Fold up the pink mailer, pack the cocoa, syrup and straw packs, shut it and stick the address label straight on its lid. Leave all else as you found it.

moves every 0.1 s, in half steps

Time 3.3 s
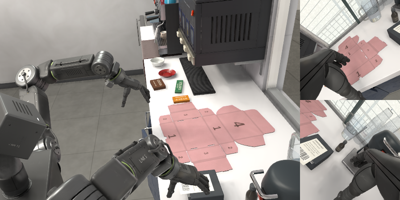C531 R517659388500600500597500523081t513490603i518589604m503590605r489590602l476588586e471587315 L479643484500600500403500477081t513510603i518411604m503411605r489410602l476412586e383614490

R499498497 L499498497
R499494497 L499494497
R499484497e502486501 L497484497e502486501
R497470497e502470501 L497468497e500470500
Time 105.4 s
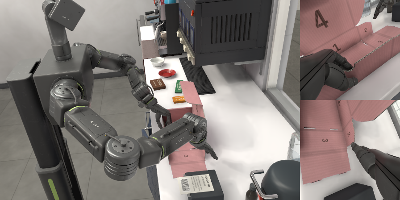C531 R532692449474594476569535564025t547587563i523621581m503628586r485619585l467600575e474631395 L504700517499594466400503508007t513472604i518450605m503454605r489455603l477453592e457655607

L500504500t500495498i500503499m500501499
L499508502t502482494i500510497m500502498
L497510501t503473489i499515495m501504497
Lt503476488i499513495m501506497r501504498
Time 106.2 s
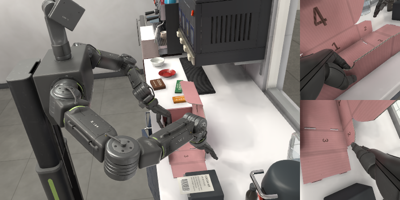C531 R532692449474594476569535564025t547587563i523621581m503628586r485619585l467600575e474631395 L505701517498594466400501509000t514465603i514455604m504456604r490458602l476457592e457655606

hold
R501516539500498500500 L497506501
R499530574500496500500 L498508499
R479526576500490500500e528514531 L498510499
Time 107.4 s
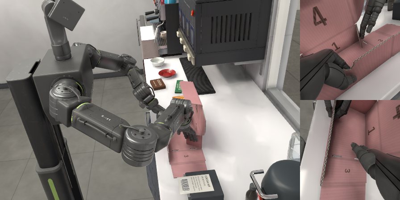C531 R520694477479591463544542579024t547587563i523620581m503627587r485619585l467600575e485633408 L505701517498594466400501508000t513465603i514456604m504456604r489458602l476457592e458655606

R529502571498480499500i500501500m501501499e544492571
R523500549m501502499l500502497 Lt500478489i503514493
R510500524
Rl499503496
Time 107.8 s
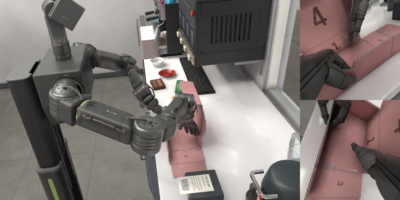C531 R524694485482590461538543582025t547587563i523621581m504630585r485619585l468600576e491632418 L505701517498594466400501508000t513466603i514456604m504456604r489458602l476457592e458655606

Rm500500499
Rl498504495
Rm500501498
Rm500501498l498504494
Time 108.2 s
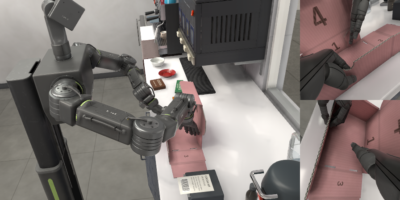C531 R524694485482590461538543582024t547587563i523621581m504628587r485619585l467601575e491632417 L505701517498594466400501508000t513465603i514456604m504456604r489458602l476457592e458655606

Rl498504494
R494496478503500499500
R482492436508502497500l498504494
R469488400510504496500l498503494
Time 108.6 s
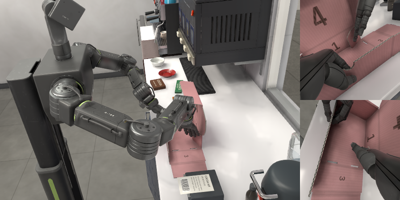C531 R522694479483592464539540583024t547587563i523621581m504627588r486619585l466603572e489631413 L505701517498594466400501508000t513466603i514456604m504456604r489458602l476457592e458655606

R459486382513506495500l498503494
R444486385510506496500r500499500l500501498
R429488396r500502497
R414488405
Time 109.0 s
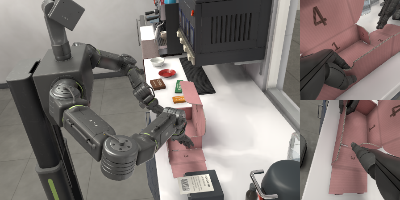C531 R512691459485594470543534584024t547587563i523621581m504627588r486618587l466603572e473629393 L505701517498594466400501508000t513466603i514456604m504456604r489458602l476457592e458655606

R408488409l500501499 Lt499478489
R403494426499502502500l500501499
R398508454498506504500
R395520490498512504500l500501498
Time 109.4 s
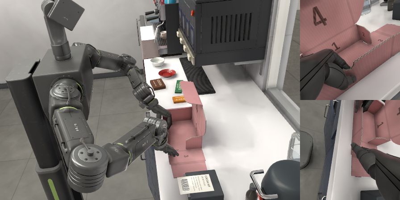C531 R495691448484594470544534583024t547587563i523621581m504627588r486619586l466604571e455626381 L505701517498594466400501508000t513465603i514456604m504456604r489458602l476457592e458655606

R401526519500516504500
R427524539501520503500
R468520549500520500500l500501499e534516517
R513512547500518500500l500501499
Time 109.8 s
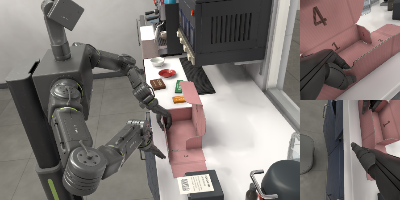C531 R484695454480594472554534577024t547587563i523621581m504627588r486619586l467603572e453627381 L505701517498594466400501508000t513465603i514456604m504456604r489458602l476457592e458655606

R549506532
R568502520500502500500l500501498
R574500516500494500500
R573498522500488500500r499503496
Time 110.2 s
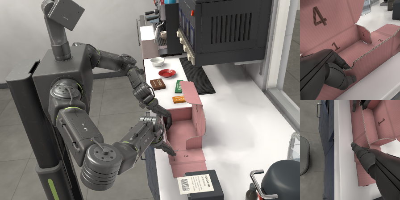C531 R496696458479594472554535577024t547587563i523621581m504627588r486618586l467603572e462629386 L505701517498594466400501508000t513466603i514456604m504456604r489458602l476457592e458655606

R571496532498484499500r499504495l500501499
R564492544495480502500m500502497
R553488555490476504500r500503496
R539486567487472505500m499503496r500499500l499501498e578500572
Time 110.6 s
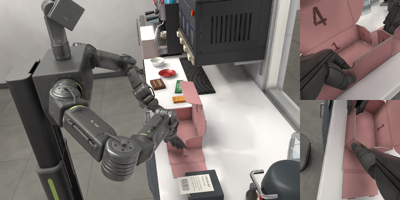C531 R507695466481592466543539581023t547587563i523619583m504626589r485620584l467604571e473631394 L505701517498594466400501508000t513466603i514456604m504456604r489458602l476457592e458655606

R524488576490472504500e573496574
R508492579495472502500i499502497r500502497e560500569
R489498576498476499500i500502497r500504495l500501499
R479500559501482498500i501502497l500501499
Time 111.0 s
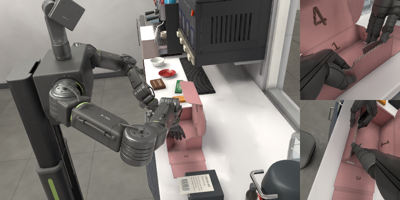C531 R508694479486590459529543586023t547587563i521619584m503626589r486619586l466603572e485631406 L505701517498594466400501508000t513466603i514456604m504456604r489458602l476457592e458655606

R483500534
R497496492504498500500i502503495l500501499
R513492443510506498500i502503495
R517490409515512495500i502502495
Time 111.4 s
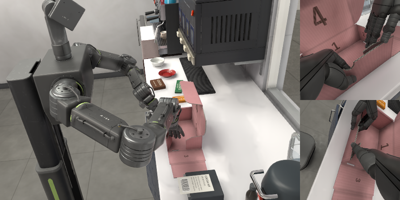C531 R509693476487592463529540587023t547587563i522620582m503626589r486619585l466604570e484631406 L505701517498594466400501508000t513466603i514456604m504456604r489458602l476457592e458655606

R505494402517518492500i501499499
R486502411517524490500i501501497
R464514426517528490500i500501500
R449520437519532491500
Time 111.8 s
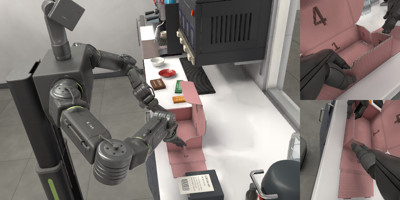C531 R506694461488596475544527586024t547587563i523622580m503626589r486619585l466604570e468630390 L505701517498594466400501508000t513466603i514456604m504456604r489458602l476457592e458655606

R441524445519534491500i499499502
R438526452518534488500
R437532460518534488500
R436538473515534489500
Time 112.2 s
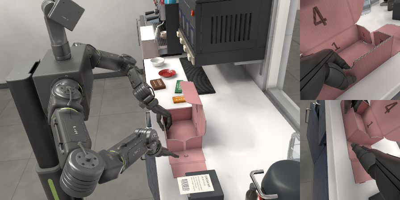C531 R495699453492599489563514576024t547587563i522620581m503626589r486619585l466605570e451628380 L505701517498594466400501508000t513466603i514456604m504456604r489458602l476457592e458655606

R437544484514534488500
R438548493512534488500
R438550498512536488500
R450540500511530489500
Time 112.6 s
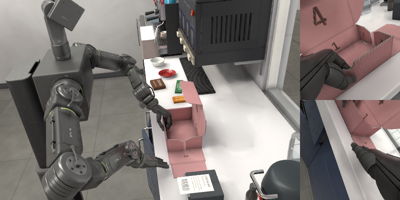C531 R484708452497600497579504562024t547587563i522620581m503626589r486619585l466605570e442628377 L505701517498594466400501508000t513466603i514456604m504456604r489458602l476457592e458655606

R469524502
hold
hold
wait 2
Lt498478489m499506497r501503499
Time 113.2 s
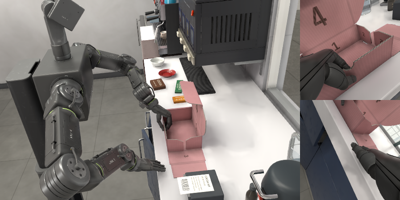C531 R481710452499600500582501558024t547587563i522620581m503626589r486619585l466605570e441629377 L505701517498594466400501508000t513466603i514456604m504456604r489458602l476457592e458655606

hold
R502500501
Lm501503499r500504498
hold
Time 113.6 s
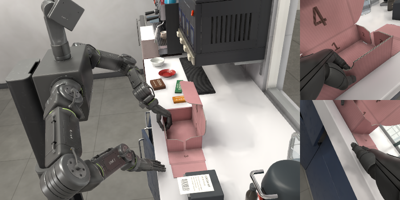C531 R482710452499600500582501558024t547587563i522620581m503626589r486619585l466605570e441629377 L505701517498594466400501508000t512465603i514455604m503456604r490458602l476457592e458655606

hold
R500510504502504496500 L504498502499500513500m500505498
R501518507505508493500 L512484503499500523500
R499516506 L518470503497500532500
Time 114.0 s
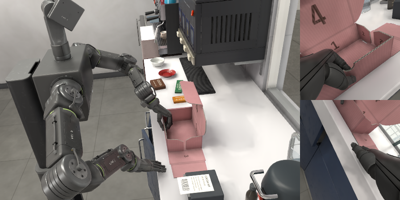C531 R482712452501600501583499556024t547587563i522620581m503626589r486619585l466605570e442630377 L505701517492594466400495508000t511466603i514455604m503456604r489458602l476457592e459654605

R498508504 L521460502499500534500
L519456502499500534500
R501500503 L516458503497500532500e533460488
R523500503501498498500 L510470502500500522500m501504498r501503499
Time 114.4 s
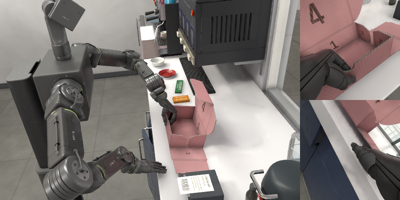C531 R482713453502600502584497555024t547587563i522620581m503626589r486619585l466605570e442631378 L508694517473590464404474508000t511466603i514455604m502456605r489458602l476457592e465647604

R549498501501496498500 L504484502500500511500
R567498500500494500500
R567496500500492500500 L497502501501500498500
R551492491500484500500 L491514501501500487500
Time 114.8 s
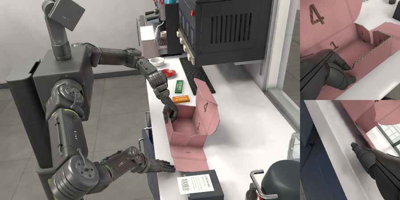C531 R493713453502600502582497558024t547587563i522620581m503626589r486619585l466605570e446632379 L509692517469588464405470508000t511466603i514455604m503456605r489458603l476457592e467645603

R530486480498478499500 L485528500501500477500
R512486481501482498500 L478536500500500470500
Rl500499501 L476540501501500468500
R499496497 L476540501501500468500
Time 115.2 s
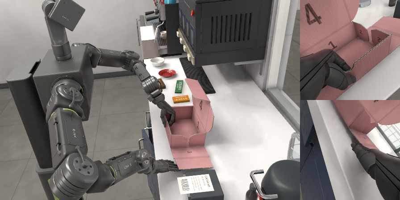C531 R497711450502600503575497566024t547587563i522620581m503626589r486619585l467604571e445630378 L507698517484592465401486508000t511466603i514455604m503456605r489458603l476457592e462650605

R501496498500496500500 L477538499501500468500
R509480493501484498500 L483526499500500478500
R518460488504470495500m500502497l500500499 L489514500500500489500
R524448490508460492500 Li503516492m501505497r500501499
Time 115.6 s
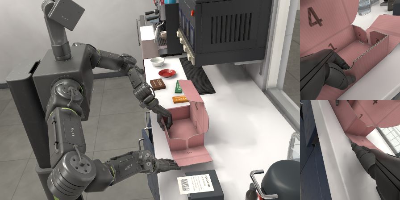C531 R498708449503600503569496572023t547587563i522620581m504625590r486619585l467603572e444628378 L505701517498594466400501508000t512465603i514454604m503456604r489459602l476457592e458655606

R527446498512458492500m500504495
R529450508515458491500
R530454517517458490500m500505493l500500501
R528458527520458489500m500505493e525498506 Li502515493m500506498r501502499
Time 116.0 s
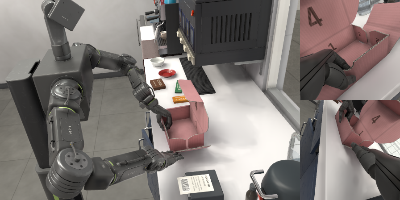C531 R503700449506599512548487587023t547587563i522620581m504625591r486619585l467603571e445625378 L505702517499594466400501508000t512465603i515454604m504456604r489458602l476457592e458655606

R526462535524460489500m500506492
R525468548526462489500m500506492
R525472558530464491500m500505491
R524476571532466492500m500505492l500500499
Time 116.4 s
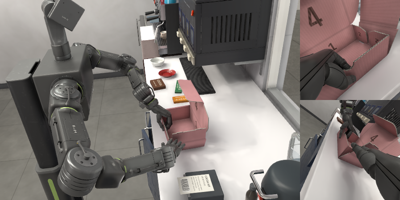C531 R508694457507596528525471592025t547587563i522620581m503628587r486619585l467603572e451627380 L505702517499594466400501508000t512465603i515454604m503456604r489458602l476457592e458655606

R521482574532470492500m501504492
R513488556524480495500m501504492
Rm501502497r500499500
Rr499502497 L496510500
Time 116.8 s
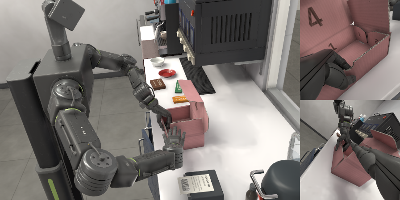C531 R512691468505590543511457589026t547587563i522620581m504632579r486619586l467603571e458632384 L505702517498594466400501508000t512465603i515454604m503456604r489458602l476457592e458655606

Rm500500502l500500501
Rm500499502
Rm500498504
Rt509493503i499496504m500496506
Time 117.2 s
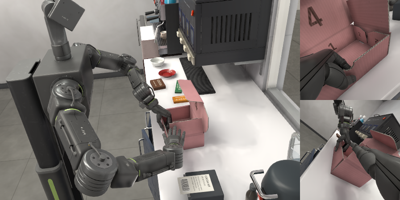C531 R511691468505590544510456589026t547587563i522620581m504631581r485619586l467603572e458632384 L505702517499594466400501508000t512465603i515454604m503456604r489458602l476457592e458655606

Rt519472517i498487513m500488513r501498502l500499501
Rt512447532i496476519m499479517r502491508l503495505
Rt483428537i497475517m499470516r504479514l506490510
Rt451427526i498481511m500474511r503477512l508489510 Lr500501500
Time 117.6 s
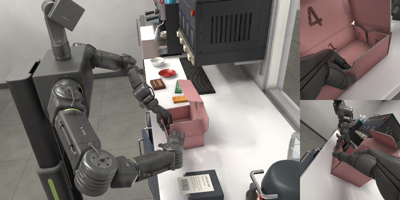C531 R511691468505590544511456589052t561539593i519599600m503609599r487608595l470598577e458632384 L505702517499594466400501508000t512465603i515454604m503456604r489458602l476457592e458655606

Rt454455512m500481506r502483507
Rt472474499m501487503r501492502l503497503
Rt489490497m500493501l502497502
Ri500501500m500498500l501497502
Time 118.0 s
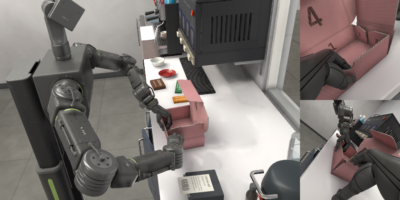C531 R511691468505590543511456589081t515492604i518588605m503588605r490591602l475590584e458632384 L505702517499594466400501508000t512465603i515454604m503456604r489458602l476457592e458655606

R503498503t497504501i500497501m500498500r500496500l501496503
R521498511503498497500t499507501i500495501m500495500r500494500l501496503 L497510501501496503500
R542496518508496497500l500496502 L497510501501494503500
R557494524512494497500i500497500m500495500r500495500e534542532 L499510502499492502500
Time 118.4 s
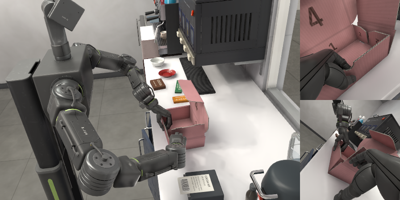C531 R515691469505589545509454588074t513497605i518583606m503583605r490585602l477583589e461634386 L505701517499594466400501506000t512465603i515454604m503456604r489458602l476457592e458655606

R563494527513494495500t500504501i500499500m500499500r500496500e536554539 L499510502499492502500
R563494527515496495500t500514501i500494501m500497500e532556542 L499510502499492502500
R563494527513496495500t500522500i499490501m500495500e532556546 L499510502501490503500
R561494530513496495500m500495500e534552549
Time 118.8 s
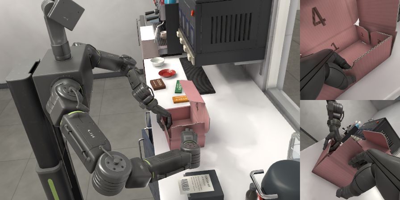C531 R526690474505585553505447584055t513510606i518576607m503579605r490581602l477580590e467643393 L505701517500594465400501501000t512465603i516455604m503456604r489457602l476457592e458656605

R555494534514496493500t500488499i500505499m500502500e533550551
R533496545516496494500m500505500e522548546
R512498553516496494500m500506500e511546540
R497504559509496493500i500505499m500502500 L499510502500500500500t498479489i501514494r501503499
